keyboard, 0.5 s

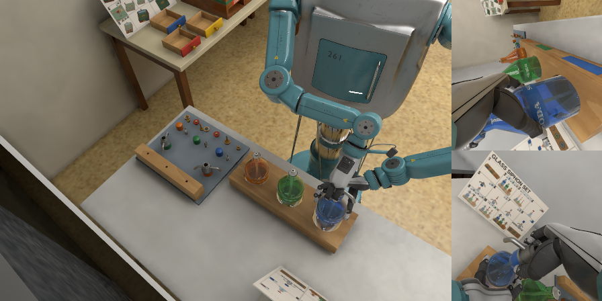R 251 900 463, -1 100 -1, -66 -1 -75, 34, tips 14 21 124, 24 70 125, 6 70 125. L 255 1013 466, -52 57 -64, 78 0 -63, 88, tips 15 5 125, 21 -99 126, 5 -98 126. Base. Camera 1896, -7 82 57, 100 9 0

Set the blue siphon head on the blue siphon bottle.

R> e1 z8 thumb -3 -19 3 index 1 12 2 middle 0 11 2 L> x15
